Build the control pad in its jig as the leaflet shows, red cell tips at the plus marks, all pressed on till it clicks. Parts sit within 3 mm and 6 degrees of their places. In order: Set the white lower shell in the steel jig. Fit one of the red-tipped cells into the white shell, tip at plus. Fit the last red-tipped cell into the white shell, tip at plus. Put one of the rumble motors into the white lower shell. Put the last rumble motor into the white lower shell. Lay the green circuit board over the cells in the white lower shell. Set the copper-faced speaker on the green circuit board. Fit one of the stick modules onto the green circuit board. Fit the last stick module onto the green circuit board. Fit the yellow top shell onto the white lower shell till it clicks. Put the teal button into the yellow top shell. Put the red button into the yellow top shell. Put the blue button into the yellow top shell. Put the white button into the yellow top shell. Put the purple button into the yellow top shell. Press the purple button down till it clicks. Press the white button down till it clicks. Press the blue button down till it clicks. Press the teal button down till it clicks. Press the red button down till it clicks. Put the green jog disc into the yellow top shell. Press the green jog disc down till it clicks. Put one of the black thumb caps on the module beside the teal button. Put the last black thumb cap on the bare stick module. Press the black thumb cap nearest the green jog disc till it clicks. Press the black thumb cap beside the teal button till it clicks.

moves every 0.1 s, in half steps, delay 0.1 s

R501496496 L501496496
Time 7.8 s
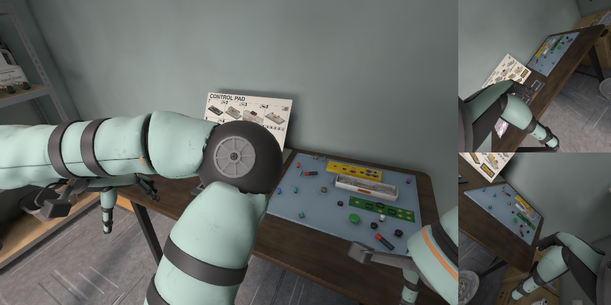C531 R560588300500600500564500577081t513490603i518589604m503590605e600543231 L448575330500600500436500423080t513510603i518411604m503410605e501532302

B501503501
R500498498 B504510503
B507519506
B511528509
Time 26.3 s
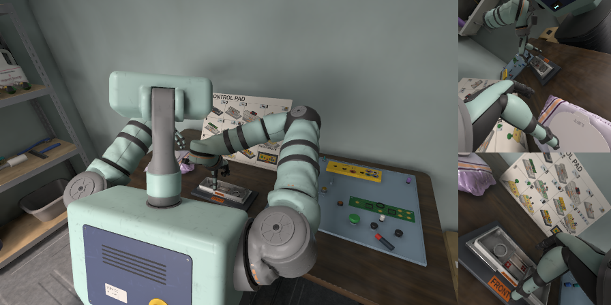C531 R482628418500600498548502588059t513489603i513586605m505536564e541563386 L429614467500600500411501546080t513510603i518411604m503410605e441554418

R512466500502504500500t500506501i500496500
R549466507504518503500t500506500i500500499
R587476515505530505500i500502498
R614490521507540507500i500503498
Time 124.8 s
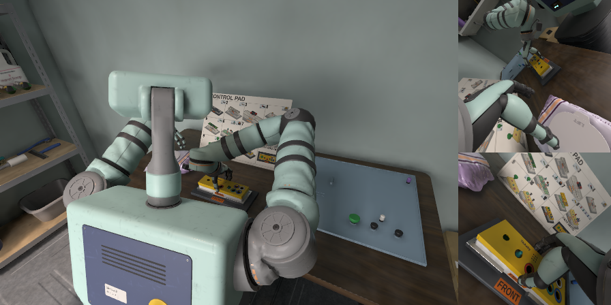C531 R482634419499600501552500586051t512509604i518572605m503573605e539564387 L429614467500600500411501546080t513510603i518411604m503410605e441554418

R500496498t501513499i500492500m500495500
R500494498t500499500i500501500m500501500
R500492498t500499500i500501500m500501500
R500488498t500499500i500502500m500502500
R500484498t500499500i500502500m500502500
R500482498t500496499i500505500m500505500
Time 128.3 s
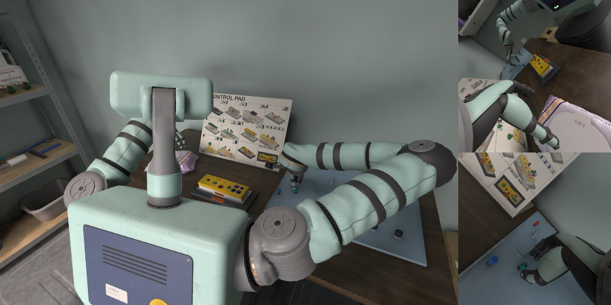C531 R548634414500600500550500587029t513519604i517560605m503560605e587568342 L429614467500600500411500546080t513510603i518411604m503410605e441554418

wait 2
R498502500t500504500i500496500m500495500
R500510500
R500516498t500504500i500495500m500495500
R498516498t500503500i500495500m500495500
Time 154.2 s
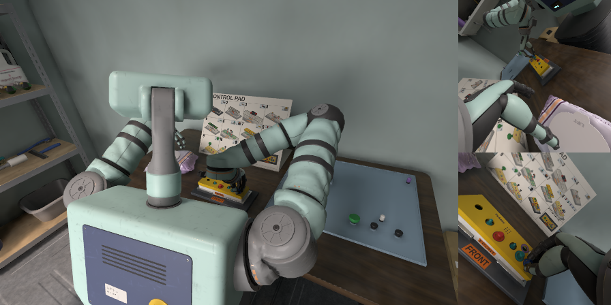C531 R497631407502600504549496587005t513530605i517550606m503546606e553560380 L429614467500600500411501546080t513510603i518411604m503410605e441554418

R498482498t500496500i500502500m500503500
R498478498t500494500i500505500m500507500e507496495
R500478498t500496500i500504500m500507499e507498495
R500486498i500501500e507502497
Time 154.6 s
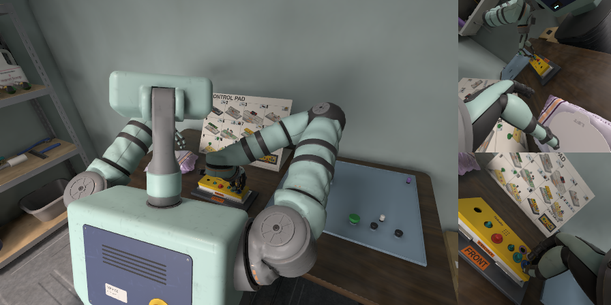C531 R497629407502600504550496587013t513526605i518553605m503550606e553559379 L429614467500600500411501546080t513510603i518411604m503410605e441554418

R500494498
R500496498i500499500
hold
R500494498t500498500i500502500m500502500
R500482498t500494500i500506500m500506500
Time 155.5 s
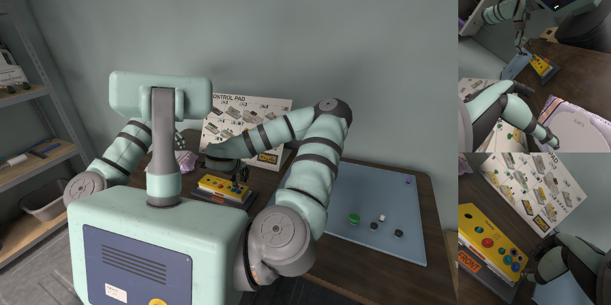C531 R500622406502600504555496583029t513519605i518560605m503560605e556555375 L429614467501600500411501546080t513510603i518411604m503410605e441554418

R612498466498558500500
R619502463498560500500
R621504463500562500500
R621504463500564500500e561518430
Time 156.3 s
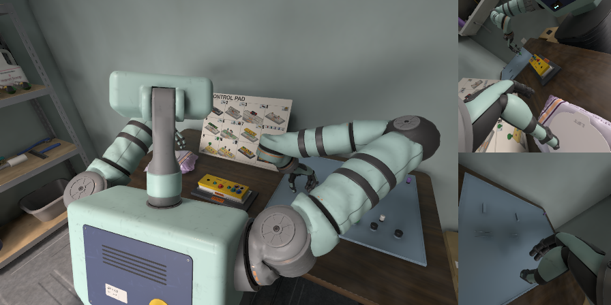C531 R550622392501600500599499511030t513518605i518560605m503561605e582557345 L429614467500600500411501546080t513510603i518411604m503410605e441554418

R621504463498562498500
R621504463498562500500
R619504463500562500500
R617506463500562498500
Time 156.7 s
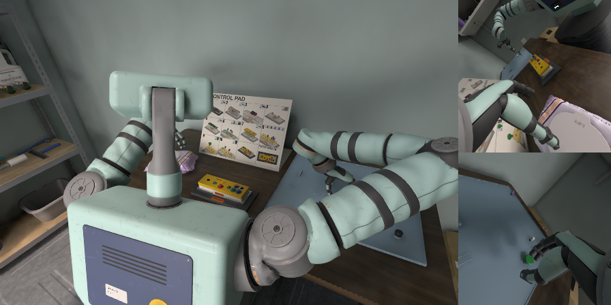C531 R576624384500600499594500465030t513518605i518560605m503561605e588561330 L429614467500600500411501546080t513510603i518411604m503410605e441554418

R613510464500558498500
R594522470500548498500
R570534478500536498500
R538536488501520496500
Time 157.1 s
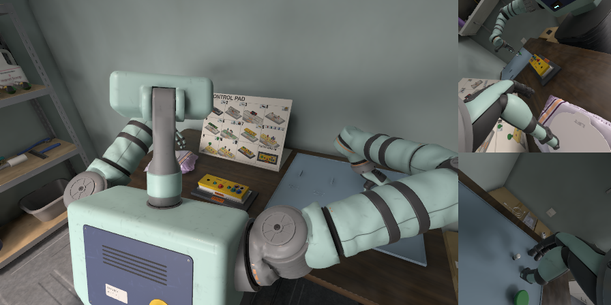C531 R600627378499600500571501430030t513518605i518560605m503561605e590565322 L429614467500600500411500546080t513510603i518411604m503410605e441554418

R511532496
R498516498500500498500
hold
hold
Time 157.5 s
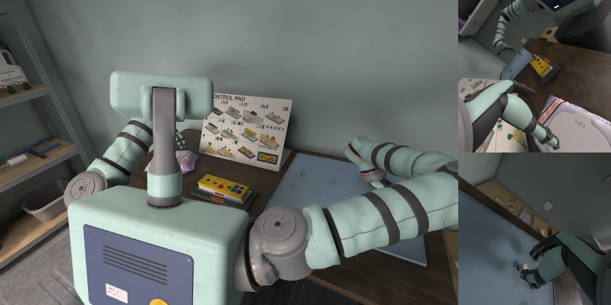C531 R605634376500600500565500424030t513518605i518560605m503561605e591567323 L429614467500600500411500546080t513510603i518411604m503410605e441554418

R498498498
Rt500504500i500497500m500497500
R498502500t500506500i500494500m500495500
R498508500
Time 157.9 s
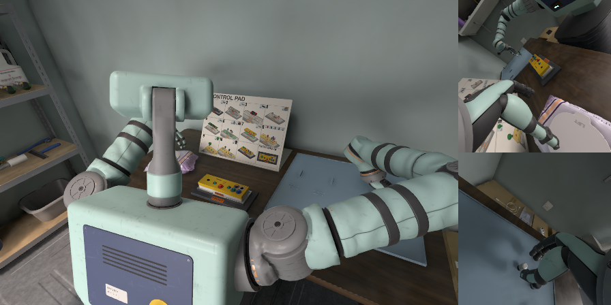C531 R605635376500600500565500424029t513519605i518560605m503560605e591568323 L429614467500600500411500546080t513510603i518411604m503410605e441554418

R498514500t500505500i500494500m500495500
R498514500t500504500i500494500m500495500
R498510498t500504500i500494500m500495500
Rt500504500i500494500m500495500
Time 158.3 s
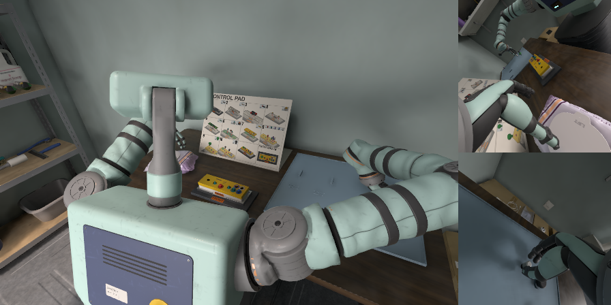C531 R605638376500600500565500424015t513525605i518552606m503554605e591569324 L429614467500600500411500546080t513510603i518411604m503410605e441554418

R498498498t500505500i500494500m500495500
Rt500505500i500493500m500495500
Rt499500500i500498499m500495500
Ri500499499m500495500
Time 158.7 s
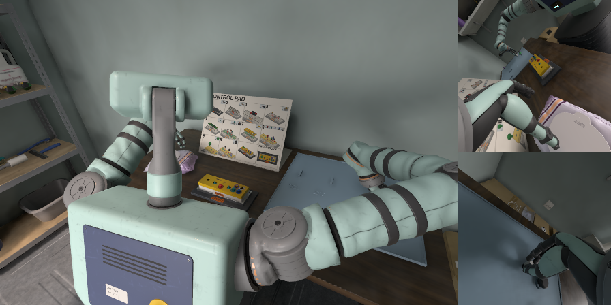C531 R605639376500600500565500424006t513528605i518547607m503548605e591569324 L429614467500600500411500546080t513510603i518411604m503410605e441554418

Rt500505498i500495498m501499499
Rt501511497i500492498
Rt501513497i499492498m501500499
Rt501511497m500498499
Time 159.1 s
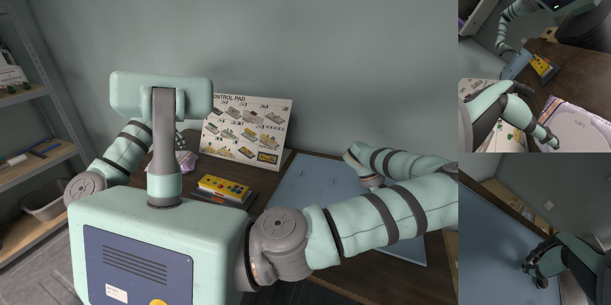C531 R605639376500600500565500424005t513528605i518546606m504546605e591569324 L429614467500600500411500546080t513510603i518411604m503410605e441554418

Rm500496498
Ri499492497
R496496499
hold
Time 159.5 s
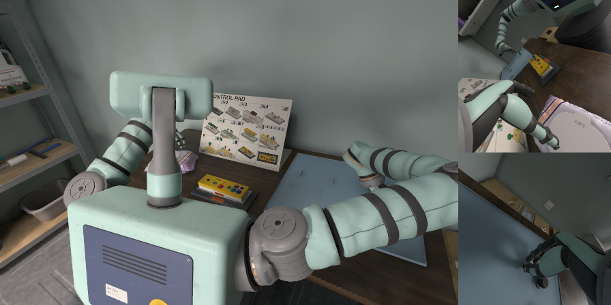C531 R605639376500600500565500424004t512530605i518546606m503547605e591569324 L429614467500600500411500546080t513510603i518411604m503410605e441554418

Rt502511497
hold
hold
R498482498i499492497
R494464499500498500500t502512496
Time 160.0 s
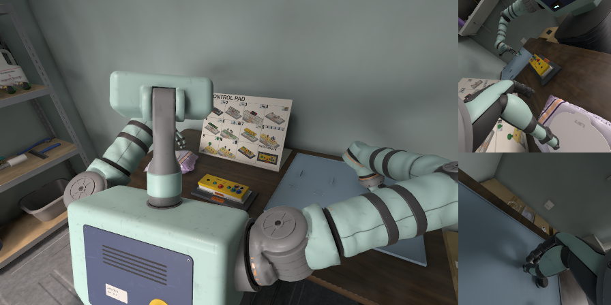C531 R605639376500600500565500424004t512529605i518545606m503547605e591569324 L429614467500600500411500546080t513510603i518411604m503410605e441554418

R473450508500492500500
R445446518498484500500t503512496i500491497
R417458528498474498500t503512496
R396476535498466498500t502513496m500495498
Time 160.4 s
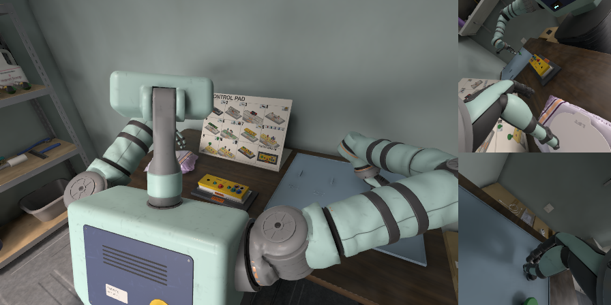C531 R599630378500600500569500428004t513530605i518545606m503547605e590566324 L429614467500600500411500546080t513510603i518411604m503410605e441554418

R387486538498462500500
R383490539498462500500
R383490539500462500500
R383490539500462500500
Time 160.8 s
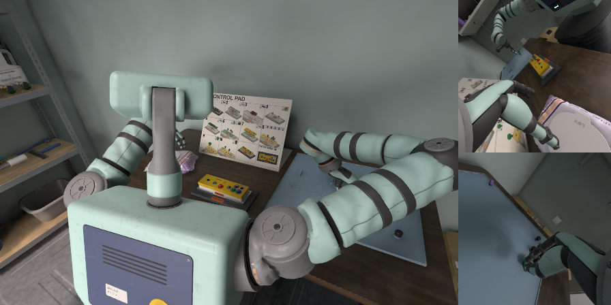C531 R575627386502600499586497450003t513530605i519544606m503547605e587562336 L429614467500600500411500546080t513510603i518411604m503410605e441554418

R383490539500462500500
R381492539500460500500e442480592
R381492539498460500500e432478591
R383490539500462500500
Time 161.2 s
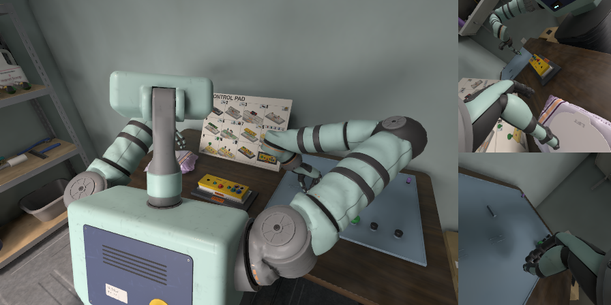C531 R550625395504600499597496477003t513530605i519544606m503547605e577558355 L429614467500600500411500546080t513510603i518411604m503410605e441554418

R383490539500462500500
R383492539500460500500
R383492539500460500500
R385494537502462500500
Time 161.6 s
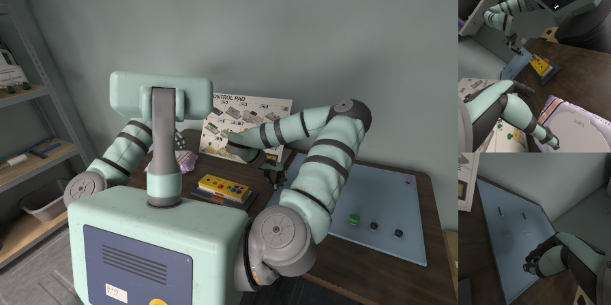C531 R525624404506600500600494506003t513530605i519544606m503547605e560555372 L429614467500600500411500546080t513510603i518411604m503410605e441554418

R396498535502466500500
R411506529502470500500e434516539
R443516518502482502500
R477522507500492502500
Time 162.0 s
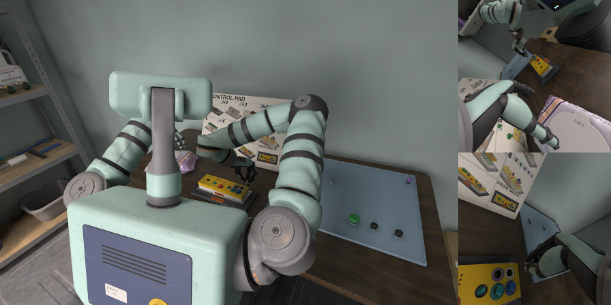C531 R502624411507600502595492531002t513530605i519544606m503547605e542555382 L429614467500600500411501546080t513510603i518411604m503410605e441554418

R494516501
Rt503512496
hold
hold
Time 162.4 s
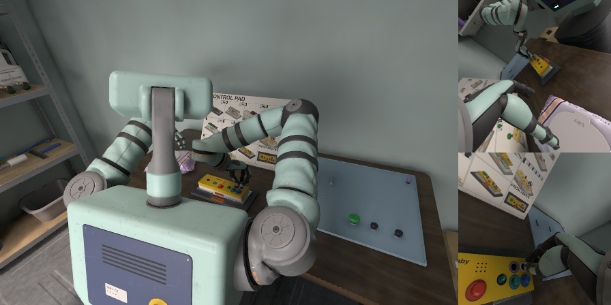C531 R499627413507600502594493535002t513530605i519544606m503547605e539557384 L429614467500600500411501546080t513510603i518411604m503410605e441554418

hold
hold
R504498499
hold
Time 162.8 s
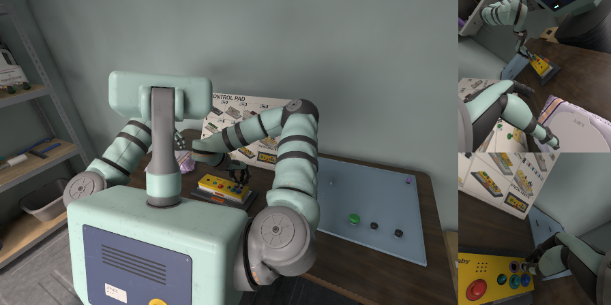C531 R499627412507600502594493535002t514530605i519544606m503547605e539557384 L429614467500600500411501546080t513510603i518411604m503410605e441554418

hold
hold
R500498498504500503500
R500500498505500505500
R502504498503500505500
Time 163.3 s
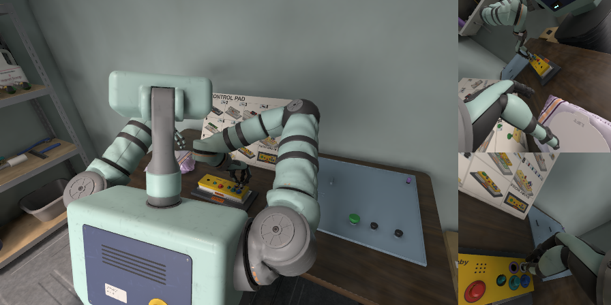C531 R499627413506600503594494535002t514530605i519544606m503547605e540558384 L429614467500600500411501546080t513510603i518411604m503410605e441554418

R503506496
R501510496
R498514498
hold
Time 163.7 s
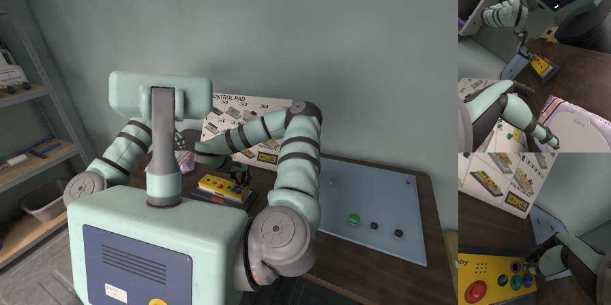C531 R500629413504600504594495535002t514530605i519544606m503547605e541559385 L429614467500600500411501546080t513510603i518411604m503410605e441554418

R500500498
hold
hold
R500498498t500506499i499496499m500497499
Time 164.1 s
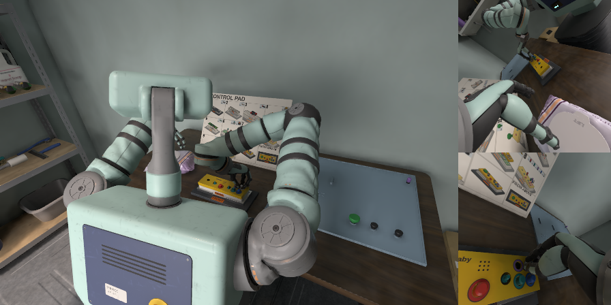C531 R499631413504600504594495535002t514531605i519543606m503547605e541560385 L429614467500600500411501546080t513510603i518411604m503410605e441554418

R500500498t499500500i500501500m500499500
Rt500499500i500502500m500501500
Rt500498500i500502500m500502500
R500490498t500497500i501506501
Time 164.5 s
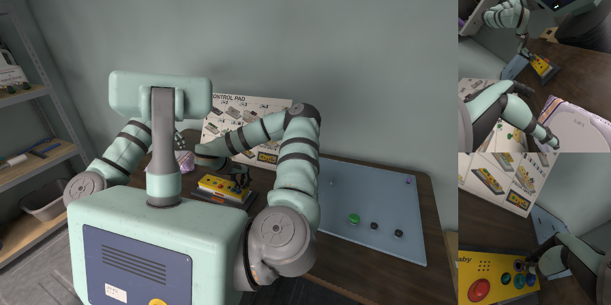C531 R499631413504600504594495535003t514530605i519544606m503548606e541560385 L429614467500600500411501546080t513510603i518411604m503410605e441554418

R500482498t500496500i500505500m500503499
R501478496t499493500i501515500m501507499
R501478496t499495500i500514500m501506500
R500486498t499498499i500510499m501503500
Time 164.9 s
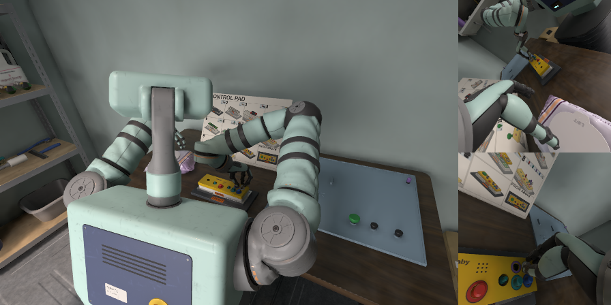C531 R499628413504600504594495535011t514526605i519548607m503552605e541558384 L429614467500600500411501546080t513510603i518411604m503410605e441554418

Rt499500500i499501499
Ri499498499
R500496498
hold
hold
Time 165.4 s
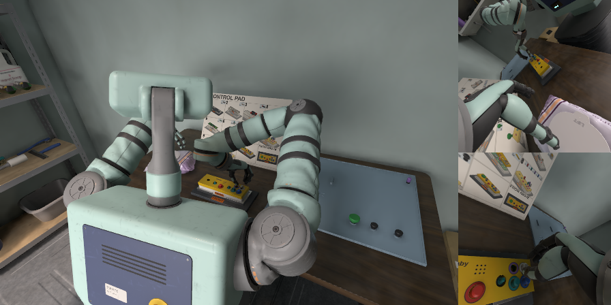C531 R499627413504600504594495535019t513524605i518555605m504555605e541557384 L429614467500600500411501546080t513510603i518411604m503410605e441554418

R502480498t500495500i500505500m500505500
R510464498i500506500m500506500
R549464499500498500500
R589474499500496500500
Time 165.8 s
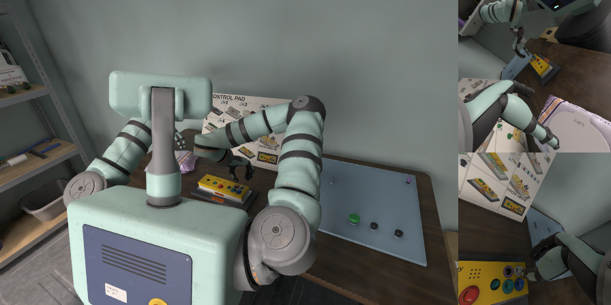C531 R502622413504600504594495535027t513520605i518559605m504559605e542555382 L429614467501600500411501546080t513510603i518411604m503410605e441554418

R617486501500496502500e600504442
R629496501498496502500e605516433
R631502501498496500500t500499500
R632502499500496500500
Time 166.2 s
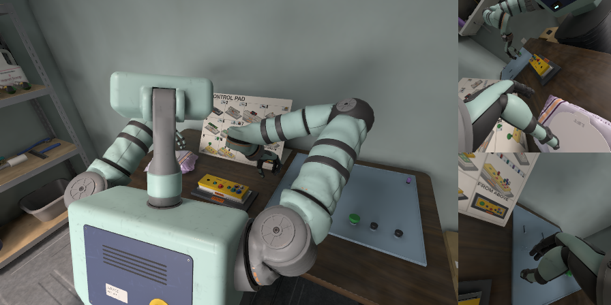C531 R527620414502600503592497538029t513519605i518561605m504561605e563554369 L429614467500600500411501546080t513510603i518411604m503410605e441555418

R630502499500496500500
R631502501500496498500
R631504503500496498500
R631504503498496500500
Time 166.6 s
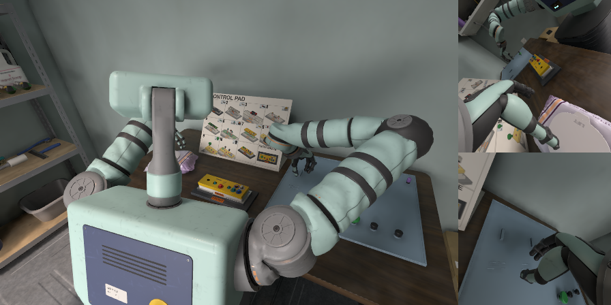C531 R556622414502600503591497541030t512518605i518561605m504561605e580557350 L429614467500600500411501546080t513510603i518411604m503410605e441554418

R631502503498496500500
R631502501500496500500
R629502501
R629500503500496498500
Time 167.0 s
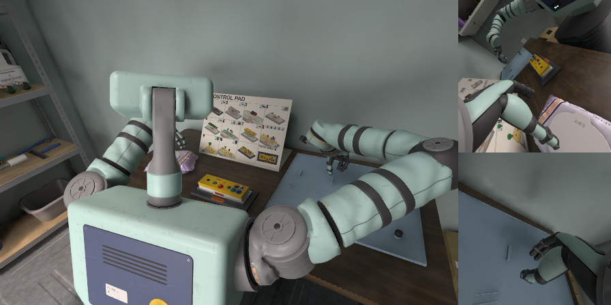C531 R585623415500600502590499544030t512518605i518561605m504561605e588563335 L429614467500600500411501546080t513510603i518411604m503410605e441554418

R631500505500494498500
R631502505500496500500
R629502503500496500500
R629502503
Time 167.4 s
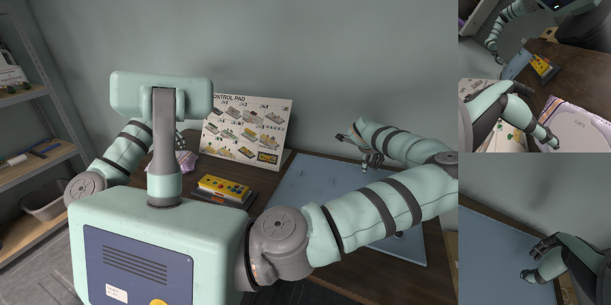C531 R614624416500600500588500547030t512518605i518561605m504561605e590567330 L429614467500600500411500546080t513510603i518411604m503410605e441554418

R627502505500496498500
R620504506500496498500
R602518505502496498500
R578530504
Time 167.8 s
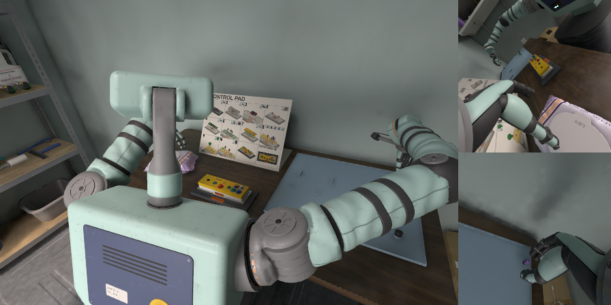C531 R642626417499600500587501550030t512518605i518561605m504561605e590572336 L429614467500600500411500546080t513510603i518411604m503410605e441554418

R542536502
R510534503500500498500
R495520503
hold
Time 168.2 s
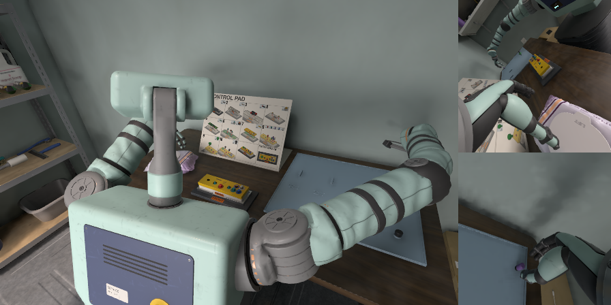C531 R651634417500600500586500551030t512518605i518561605m504561605e589579343 L429614467500600500411500546080t513510603i518411604m503410605e441554418

hold
hold
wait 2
R494494499
R492494499
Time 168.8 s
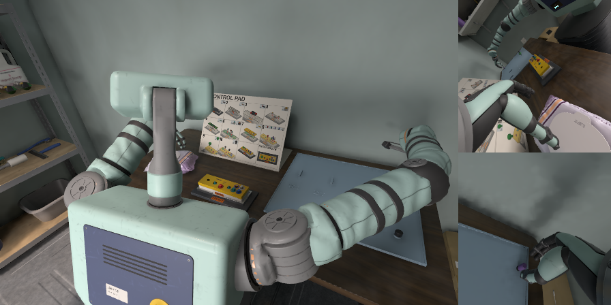C531 R650635417500600500586500550030t512518605i518561605m504561605e589579343 L429614467500600500411500546080t513510603i518411604m503410605e441554418

hold
hold
R494502497t500503500i500499500m500499500
R494508497t500507500i500495500m500495500
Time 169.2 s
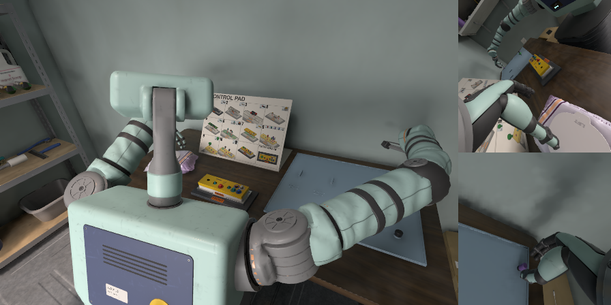C531 R650635417500600500586500550030t512518605i518561605m504561605e589579343 L429614467500600500411500546080t513510603i518411604m503410605e441554418

R494512497
R496514497t500506500i500495500m500495500
R496510497t500506500i500495500m500495500
R496502499t500506500i500495500m500495500
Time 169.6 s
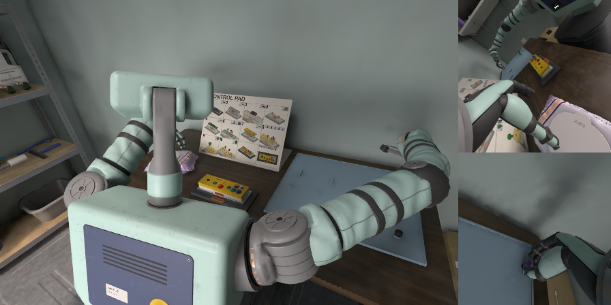C531 R650638417500600500586500550017t513525605i518555605m504555605e590580343 L429614467500600500411500546080t513510603i518411604m503410605e441554418

Rt500506500i500495500m500495500
Rt500506500i500495500m500495500
R496496497t500506500i500495500m500495500
Rt500503499i500498500m500499500
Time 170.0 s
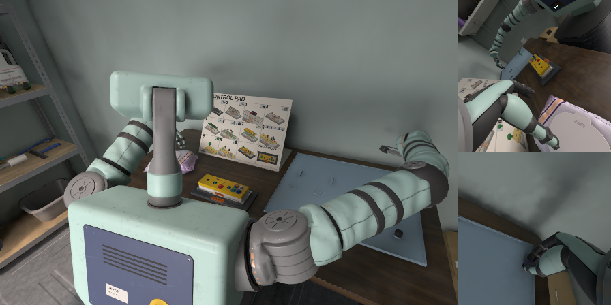C531 R650639417500600500586500550007t513531606i518550606m504550606e590581343 L429614467500600500411500546080t513510603i518411604m503410605e441554418

Rt501507497i500497499m500499499
Rt501511495i500495497m500498498
Rt501513495i499493497m500496498
hold
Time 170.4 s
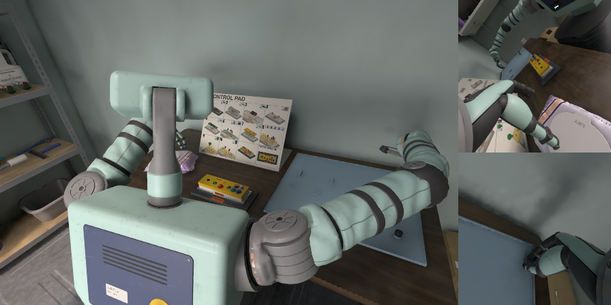C531 R650639417500600500586500550004t513533604i518549605m503550605e590581343 L429614467500600500411500546080t513510603i518411604m503410605e441554418

R496492497t501510497
R496480497t500507498i500495499m500497499
R490464499500498500500
R466450497500492500500
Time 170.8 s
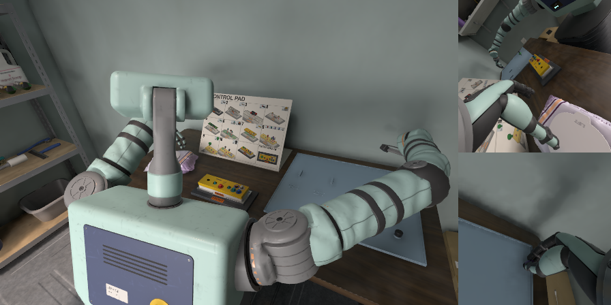C531 R649637417500600500586500551004t513533605i518549605m503550605e590580343 L429614467500600500411500546080t513510603i518411604m503410605e441554418

R438446497500486500500e503458466
R410458495500478498500
R387476495500470498500t501509497i499494498m501496498
R375488495502468500500t501510496i499494497
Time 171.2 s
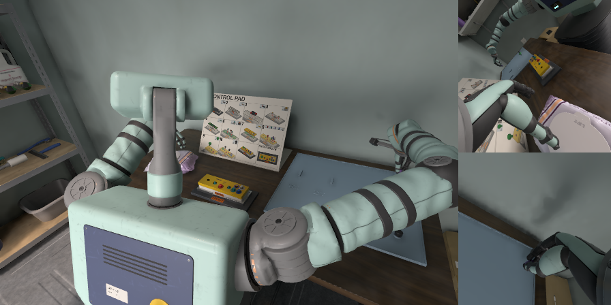C531 R635628417501600501579499562004t513533605i518549606m503550605e591572334 L429614467500600500411500546080t513510603i518411604m503410605e441554418

R371492497502468502500t501511496
R373492495500468502500m500496498
R373492495500468500500
R371492497500466500500
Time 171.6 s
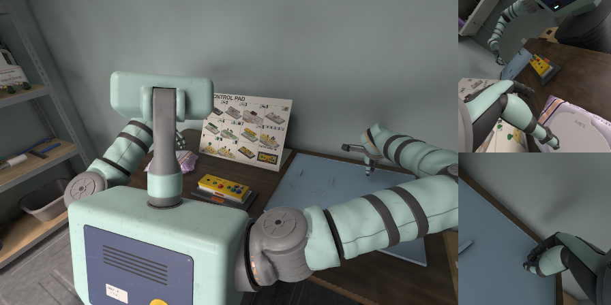C531 R608626416502600502562497578004t513533604i518549605m504550605e591569323 L429614467500600500411500546080t513510603i518411604m503410605e441554418

R371492497500466502500
R373492497500466502500
R373494495502468502500e495488518
R373494497502468502500e496490526
